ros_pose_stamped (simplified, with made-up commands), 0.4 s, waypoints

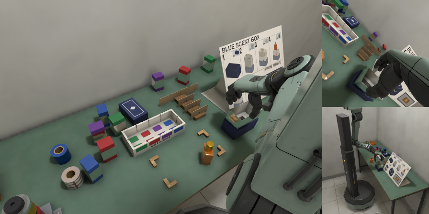R 244 -264 137, -2 -21 -98, 99 -16 1, 72, tips 20 10 149, 27 101 150, 5 101 150, -16 101 145. Base. Camera 85 312 631, 51 -51 -70, -70 -72 2
pose: {position: {x: 0.2436, y: -0.2636, z: 0.1372}, orientation: {x: 0.757, y: 0.645, z: -0.075, w: 0.072}}
gripper: {position: 0.0716}
thumb: {thumb_x: 0.0195, thumb_y: 0.0104, thumb_z: 0.1489}
index: {index_x: 0.0271, index_y: 0.1010, index_z: 0.1502}
middle: {middle_x: 0.0047, middle_y: 0.1011, middle_z: 0.1502}
ring: {ring_x: -0.0162, ring_y: 0.1013, ring_z: 0.1451}
base: {forward: 0.0000, left: 0.0000, turn_left: 0.000}

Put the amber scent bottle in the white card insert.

pose: {position: {x: 0.2435, y: -0.2633, z: 0.1567}, orientation: {x: 0.757, y: 0.645, z: -0.075, w: 0.071}}
gripper: {position: 0.0714}
thumb: {thumb_x: 0.0193, thumb_y: 0.0105, thumb_z: 0.1489}
index: {index_x: 0.0270, index_y: 0.1012, index_z: 0.1502}
middle: {middle_x: 0.0048, middle_y: 0.1013, middle_z: 0.1503}
ring: {ring_x: -0.0161, ring_y: 0.1015, ring_z: 0.1451}
base: {forward: 0.0001, left: 0.0000, turn_left: 0.000}
